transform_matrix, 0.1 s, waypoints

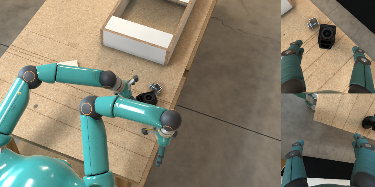R 332 -351 224, 9 12 -99, 93 35 12, 126, tips 0 -75 146, 12 74 147, -12 74 147. L 573 -175 132, 41 -43 -81, -73 -69 0, 126, tips 0 75 145, 12 -74 147, -12 -74 147. Camera -392 -455 1569, 56 15 -81, 35 -93 7
right matrix: -0.361 0.928 0.088 0.332 0.929 0.350 0.117 -0.351 0.077 0.124 -0.989 0.224; gripper: 0.126; thumb: 0.000 -0.075 0.146; index: 0.012 0.074 0.147; middle: -0.012 0.074 0.147
left matrix: 0.555 -0.726 0.405 0.573 -0.587 -0.688 -0.427 -0.175 0.589 -0.001 -0.808 0.132; gripper: 0.126; thumb: 0.000 0.075 0.145; index: 0.012 -0.074 0.147; middle: -0.012 -0.074 0.147

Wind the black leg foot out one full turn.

right matrix: -0.311 0.946 0.088 0.331 0.947 0.300 0.115 -0.351 0.082 0.119 -0.989 0.225
left matrix: 0.546 -0.734 0.404 0.573 -0.590 -0.680 -0.436 -0.176 0.595 0.000 -0.804 0.131
